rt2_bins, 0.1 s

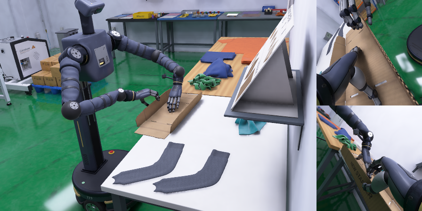R 441 -18 870, 42 41 -81, 57 57 59, 44, tips 15 17 124, 21 76 125, 4 76 125, -13 77 122, -28 79 109. L 532 99 794, 5 4 -100, 3 100 4, 96, tips 16 37 105, 14 -137 97, 1 -149 102, -17 -139 104, -39 -123 85. Base. Camera 1114 -1431 1575, -37 82 -42, 92 38 -8

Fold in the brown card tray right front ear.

0 127 123 128 127 130 127 40 128 121 128 128 135 128 128 135 128 128 134 128 128 133 126 128 128 128 128 128 128 0 128 128 128 128 128 128 128 128 128 128 128 128 128 128 128 128 128 128
